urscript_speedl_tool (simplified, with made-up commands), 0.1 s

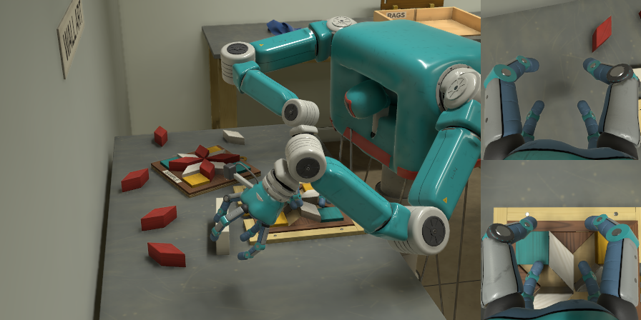R 152 701 1285, 8 82 -56, -79 40 47, 80, tips 0 -47 123, 47 0 123, 0 46 123, -46 0 123. L -30 623 1013, -64 77 5, -50 -46 74, 75, tips 0 45 123, 44 0 123, 0 -44 123, -44 0 123. Base. Camera 759, -1 42 91, 100 2 0

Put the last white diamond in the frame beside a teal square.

right: speedl(in_tool([0.021, 0.012, -0.063, -0.10, 0.10, 0.20]), a=5)
right: rq_move(119)
right: set_thumb([0.000, 0.000, 0.000])
right: set_index([0.011, 0.000, 0.000])
right: set_middle([0.000, 0.019, -0.005])
right: set_ring([-0.018, 0.000, -0.005])
left: speedl(in_tool([0.000, 0.000, 0.000, 0.00, 0.00, 0.00]), a=5)
left: rq_move(101)
left: set_thumb([0.000, 0.000, 0.000])
left: set_index([0.000, 0.000, 0.000])
left: set_middle([0.000, 0.000, 0.000])
left: set_ring([0.000, 0.000, 0.000])
set_base([0.000, 0.000, 0.00])
